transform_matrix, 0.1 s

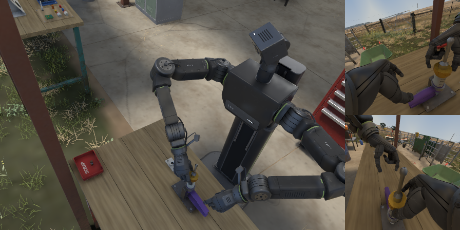R 511 59 974, -31 38 -87, 77 63 0, 32, tips 11 8 104, 12 68 105, 5 37 62, -8 34 56, -18 33 50. L 524 176 983, -8 -46 -89, -98 18 0, 30, tips 12 -10 105, 13 -69 105, 6 -36 62, -8 -34 55, -18 -33 50. Base. Camera 1005 346 1930, -51 -45 -73, -73 68 9
right matrix: -0.553 0.775 -0.308 0.511 0.675 0.632 0.379 0.059 0.488 0.002 -0.873 0.974; gripper: 0.032; thumb: 0.011 0.008 0.104; index: 0.012 0.068 0.105; middle: 0.005 0.037 0.062; ring: -0.008 0.034 0.056; little: -0.018 0.033 0.050
left matrix: -0.159 -0.984 -0.080 0.524 -0.871 0.178 -0.459 0.176 0.465 -0.003 -0.885 0.983; gripper: 0.030; thumb: 0.012 -0.010 0.105; index: 0.013 -0.069 0.105; middle: 0.006 -0.036 0.062; ring: -0.008 -0.034 0.055; little: -0.018 -0.033 0.050
base: 0.000 0.000 0.000

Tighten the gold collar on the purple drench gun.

right matrix: -0.557 0.770 -0.312 0.506 0.671 0.638 0.378 0.058 0.490 0.002 -0.872 0.974; gripper: 0.030; thumb: 0.016 0.010 0.104; middle: 0.006 0.037 0.062; little: -0.017 0.033 0.050
left matrix: -0.159 -0.984 -0.081 0.524 -0.871 0.178 -0.458 0.177 0.465 -0.003 -0.885 0.983; index: 0.013 -0.068 0.105; ring: -0.008 -0.034 0.054
